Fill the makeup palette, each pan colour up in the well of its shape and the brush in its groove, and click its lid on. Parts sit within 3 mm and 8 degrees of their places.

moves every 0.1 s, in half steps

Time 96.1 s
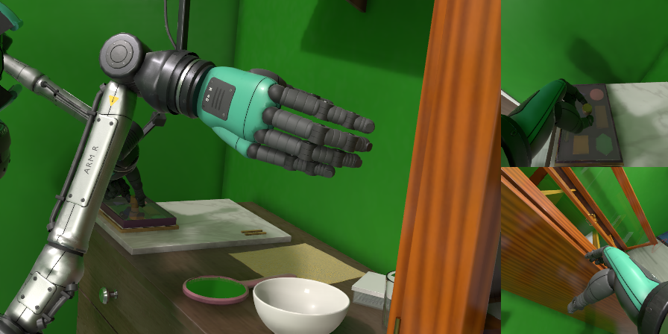C513 R527526448596519520520504402096t515488623i521606624m504606625r487607622l472604602e447592438 L452613671539584537571497430016t515474624i515431625m506455564r490458557l478459551e376537645

Lm500502507r500501504l501503504
Lm500501507r501503504l501501505
L500498500m500500506r501502504l501500503
L500490500m500499503r500501504
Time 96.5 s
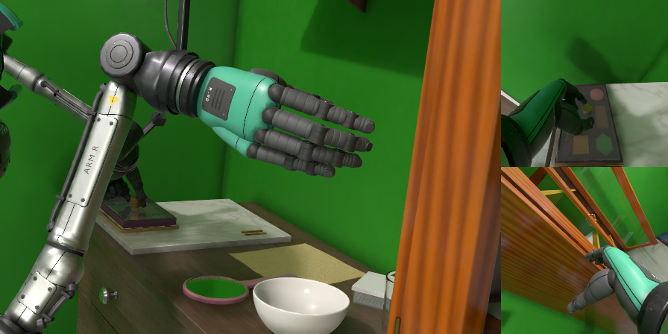C513 R527526448596519520520504402096t515488623i521606624m504606625r487607622l472604602e447592438 L452612671539584537571497430019t515476624i515429625m506457573r491460562l479461556e376537645

L499476498m500500502r500500502l500500502
L496454495m500500501r500500502
L493434492r500500502l500500502
L488424486
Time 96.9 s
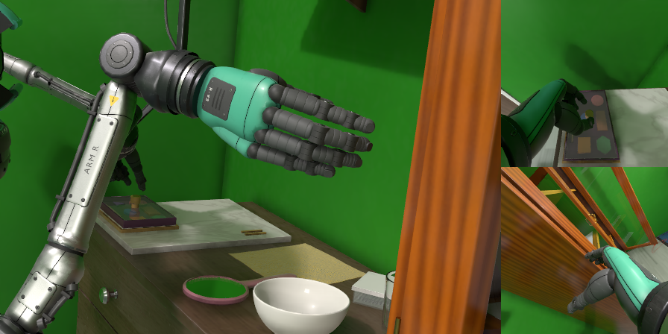C513 R527525448596519520520504402096t515488623i521606624m504606625r487607622l472604602e447592438 L451601670540584537571497430019t515477624i515429625m506457574r490460565l478461559e371537644

L484422485l500500501
L483430483r500500501
L485442483e477508489
L489460488
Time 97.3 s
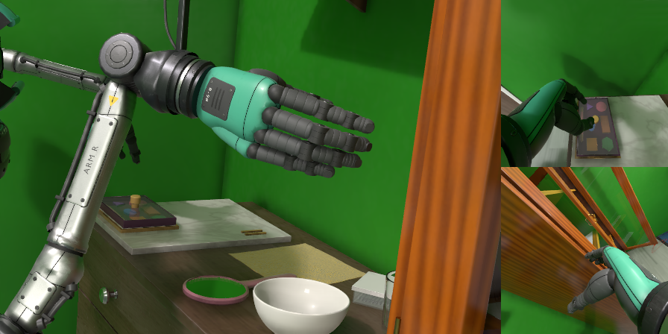C513 R526526448596519520520504402096t515488623i521606624m504606625r487607622l472604602e447592438 L447588666539584537571497430019t515477624i515429625m506457574r490460566l478461559e364537641

L495476494
L499490498
hold
hold
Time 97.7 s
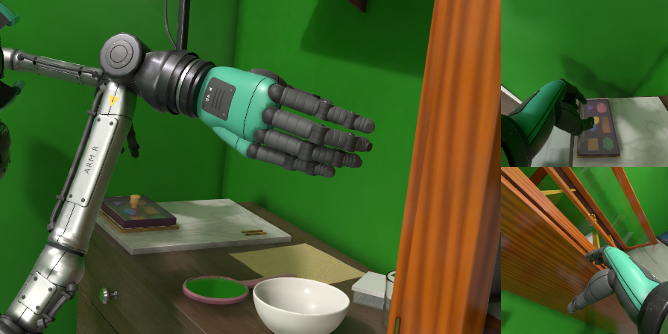C513 R527526448596519520520504402096t515488623i521606624m504606625r487607622l472604602e447592438 L447585666539584537571497430019t515477624i515429625m506457574r490460566l478461559e363538640

hold
hold
hold
hold
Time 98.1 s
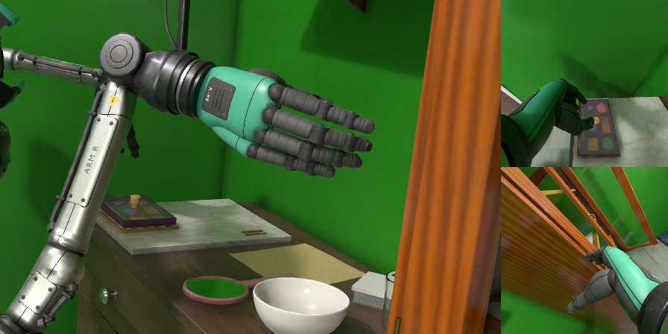C513 R527526448596519520520504402096t515488623i521606624m504606625r487607622l472604602e447592438 L447585666539584537571498430019t515477624i515429625m506457574r490460566l478461559e363538640

hold
hold
hold
hold
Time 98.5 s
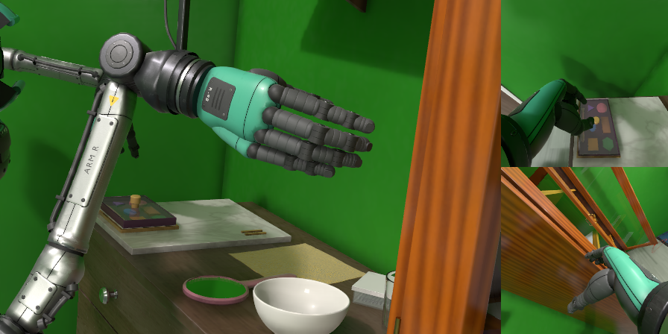C513 R527526448596519520520504402096t515488623i521606624m504606625r487607622l472604602e447592438 L447585666539584537571498430019t515477624i515429625m506457574r490460566l478461559e363538640

done
